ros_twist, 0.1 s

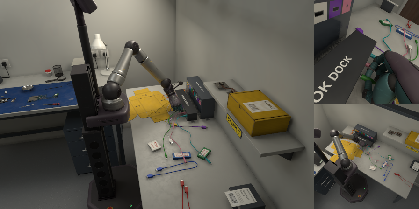R 524 81 870, 29 -6 -96, 10 -99 9, 0, tips 13 38 105, 19 56 108, 7 46 63, -10 43 56, -22 42 51. Base. Camera 145 -1291 1819, 13 84 -53, 98 -17 -4

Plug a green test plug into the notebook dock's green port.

twist: {linear: {x: -0.050, y: -0.013, z: 0.003}, angular: {x: 0.00, y: 0.00, z: 0.00}}
gripper: {position: 0.000}
thumb: {thumb_x: -0.009, thumb_y: -0.027, thumb_z: 0.022}
index: {index_x: -0.004, index_y: 0.027, index_z: 0.022}
middle: {middle_x: 0.000, middle_y: 0.000, middle_z: 0.000}
ring: {ring_x: 0.000, ring_y: 0.000, ring_z: 0.000}
little: {little_x: 0.000, little_y: 0.000, little_z: 0.000}
cmd_vel: {linear: {x: 0.000, y: 0.000}, angular: {z: 0.00}}
